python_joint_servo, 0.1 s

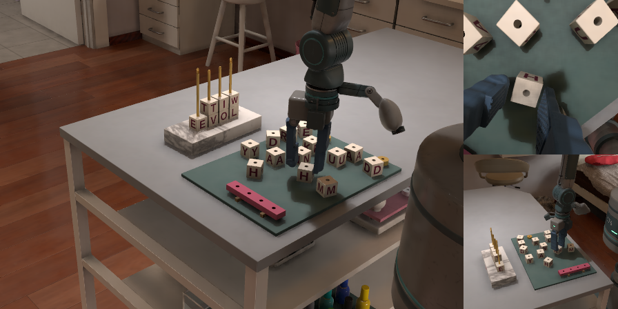R joints -2 46 127 -6 7 -117, 428 1 47, 0 0 -100, -83 -56 0, 36. Torso joints 220. Base. Camera -387 827 679, 70 -53 -47, -59 -81 2
arm.servo_j([-0.030, 0.809, 2.214, -0.099, 0.125, -2.042])
arm.gripper.move(0.036)
torso.move(0.220)
base.move(0.000, 0.000, 0.000)

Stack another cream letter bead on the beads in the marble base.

arm.servo_j([-0.031, 0.846, 2.200, -0.115, 0.099, -2.025])
